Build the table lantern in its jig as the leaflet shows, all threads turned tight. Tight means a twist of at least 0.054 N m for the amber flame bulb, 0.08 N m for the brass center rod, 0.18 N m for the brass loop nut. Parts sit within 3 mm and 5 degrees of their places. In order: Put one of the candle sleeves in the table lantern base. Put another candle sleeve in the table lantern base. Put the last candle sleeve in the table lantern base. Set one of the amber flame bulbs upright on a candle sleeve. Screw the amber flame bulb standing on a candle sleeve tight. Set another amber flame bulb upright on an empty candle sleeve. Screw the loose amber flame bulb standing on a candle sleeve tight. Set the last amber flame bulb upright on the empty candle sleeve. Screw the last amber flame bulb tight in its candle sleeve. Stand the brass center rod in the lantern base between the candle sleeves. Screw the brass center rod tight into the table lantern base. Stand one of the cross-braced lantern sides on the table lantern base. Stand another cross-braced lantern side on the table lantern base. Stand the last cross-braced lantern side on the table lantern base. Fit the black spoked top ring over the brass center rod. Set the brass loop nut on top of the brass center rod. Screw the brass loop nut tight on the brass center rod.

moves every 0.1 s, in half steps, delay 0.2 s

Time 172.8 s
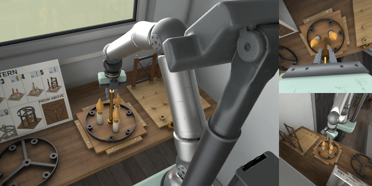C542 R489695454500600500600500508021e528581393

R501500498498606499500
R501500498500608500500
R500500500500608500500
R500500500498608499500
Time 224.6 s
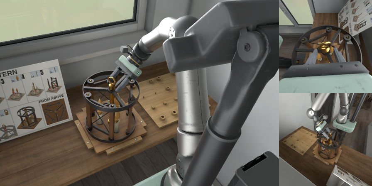C542 R490680454442569456439499579054e544586409

R500502500504480495500
R498504499507466490500
R498502499512454487500
R499500498518448487500
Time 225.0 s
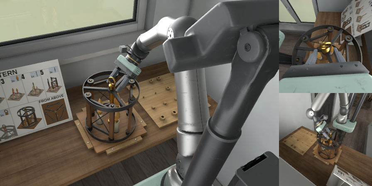C542 R490680454452573451428499570054e541587411

R501500498523448486500
R501500498527448487500
R499500498529446487500
R499498498532446491500
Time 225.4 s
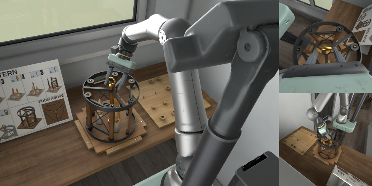C542 R490680454480585451407499536054e536588410

R498498499533446495500
R500498500534446497500
R499498502535444502500
R498500499534442506500
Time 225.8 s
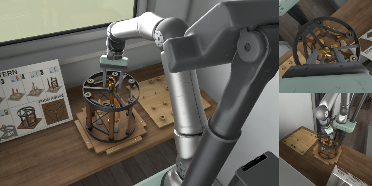C542 R490680454501595469400499495054e533585403

R500500500531440509500
R498500499526442510500
R500500500518452509500e548486499
R500500500510462507500e569498528
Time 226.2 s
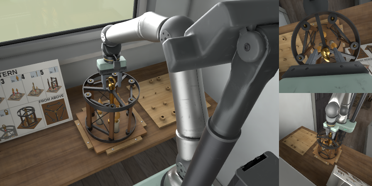C542 R489680454503600494412500452054e536579394

R503498505507476506500e559502527
R496498499503488503500
R497500497502496501460
R498500499500500500460
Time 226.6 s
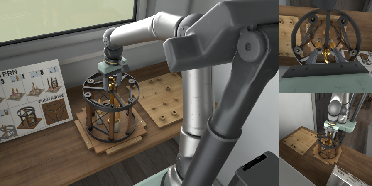C542 R489679454500600500424500435054e547579398

R500500500500502500460
R500500500500502500474
hold
hold
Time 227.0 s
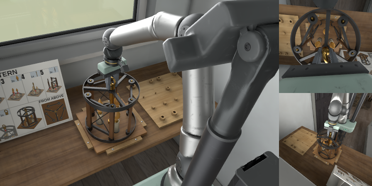C542 R489679454500600500424500435026e547578398

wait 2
R500500500500526500500
R500500500500556500500
R500500500500580500500
R500500500500596500500
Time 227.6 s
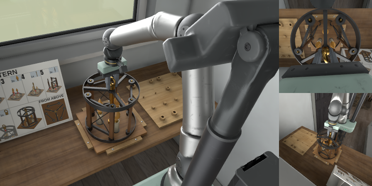C542 R489679454500600500412500452026e546578397

R500500500500602500500
R500500500499604502500
R500500500499604502500
R498500499500604500500
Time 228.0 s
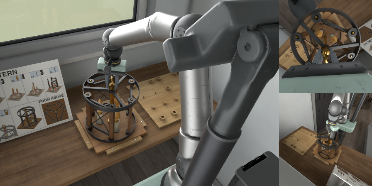C542 R489679454500600500403500525026e543578395

R498500499500604500500
R498500499500604500500
R498500499500602500500
R498500499500602500500
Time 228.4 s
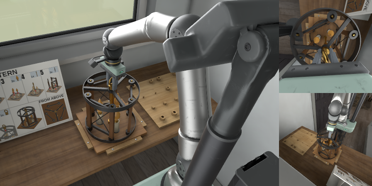C542 R489680454500600500450500586026e540577392

R498500501500604500500
R498500501499604502500
R498500501502604501500
R498500501500604500500
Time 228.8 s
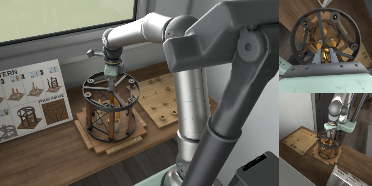C542 R489680454500600500525500597026e537577390

R498500501500604500500
R498500501502604501500
R499500502502604501500
R499500502500602500500
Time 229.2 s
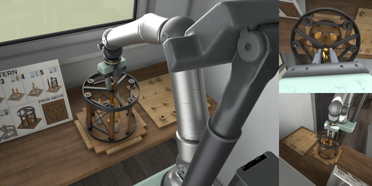C542 R489680453501600500587499550026e534577388

R499500502500604500500
R499500502500604500500
R499500502502604501500
R499500502502604501500
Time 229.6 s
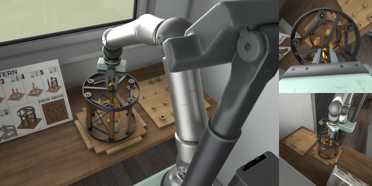C542 R489680453501600499597499474026e531577387

R499500502500604500500
R499500502500604500500
R499500502500604500500
R499500502502604501500
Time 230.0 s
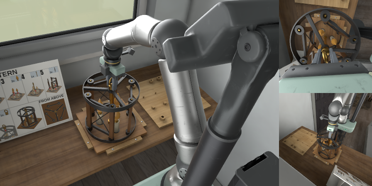C542 R489680454500600499550499413026e528578384

R500500500502602501500
R500500500500602500500
R500500500500604500500
R500500500500602500500
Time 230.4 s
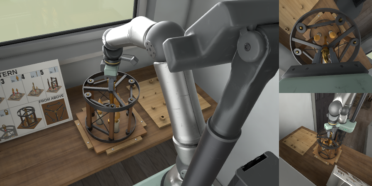C542 R489680454500600500474500403026e525578382

R500500500500586500500
R500500500500568500500
R500500500500540500500
R500500500500512500526
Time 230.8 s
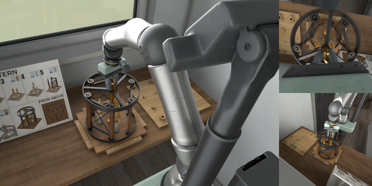C542 R489680454500600500421500439026e521579380

hold
hold
hold
R500500500500496500500
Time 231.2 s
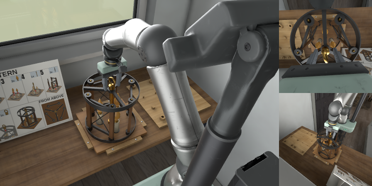C542 R489680454500600500417500444052e521579380

R500500500500472500500
R500500500500444500500
R500500500500420500500
R500500500500402500500
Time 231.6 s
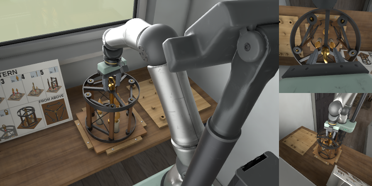C542 R489680454500600500431500427052e522579381

R500500500500394500500
R500500500500394500500
R500500500500394500500
R500500500500392500500
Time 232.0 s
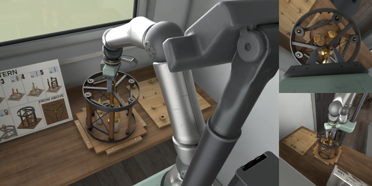C542 R489680454500600500501500400052e526578383

R500500500500392500500
R500500500500394500500
R500500500500394500500
R500500500500394500500
